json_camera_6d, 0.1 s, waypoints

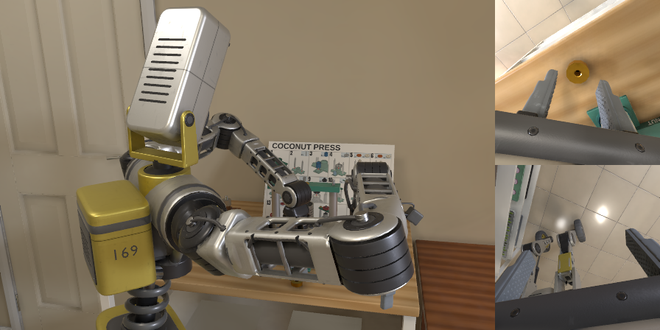R 222 224 948, 3 95 30, 37 27 -89, 110. L 129 273 1344, 3 95 30, -54 -23 81, 48. Base. Camera 720, -3 -95 -30
{"right": {"position": [0.222, 0.224, 0.948], "rotation": [0.927, -0.142, 0.346, 0.373, 0.268, -0.889], "gripper": 0.110}, "left": {"position": [0.129, 0.273, 1.344], "rotation": [-0.839, 0.186, -0.511, -0.543, -0.231, 0.807], "gripper": 0.048}, "base": [0.000, 0.000, 0.000]}

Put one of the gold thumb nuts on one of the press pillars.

{"right": {"position": [0.222, 0.224, 0.948], "rotation": [0.925, -0.144, 0.351, 0.378, 0.261, -0.888], "gripper": 0.110}, "left": {"position": [0.130, 0.283, 1.347], "rotation": [-0.839, 0.188, -0.511, -0.543, -0.230, 0.807], "gripper": 0.048}, "base": [0.000, 0.000, 0.001]}
